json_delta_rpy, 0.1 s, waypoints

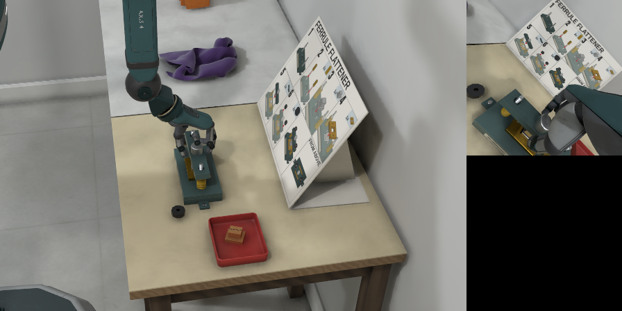R 535 56 85, 0 -3 -100, 99 13 0, 28, tips 15 17 124, 15 76 125, 7 43 69. Base. Camera 469 -1228 1129, 9 77 -64, 99 -10 2

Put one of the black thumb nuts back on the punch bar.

{"arm": {"position": {"x": -0.3, "y": -1.2, "z": 26.7}, "rotation": {"roll": 0.1, "pitch": 0.0, "yaw": 0.1}, "grip": 0.28, "thumb": {"thumb_x": 0.0, "thumb_y": 1.0, "thumb_z": 0.0}, "index": {"index_x": 0.0, "index_y": -1.2, "index_z": 0.0}, "middle": {"middle_x": 0.0, "middle_y": 0.0, "middle_z": 5.0}}, "base": {"forward": 0.1, "left": 0.0, "turn_left": 0.0}}
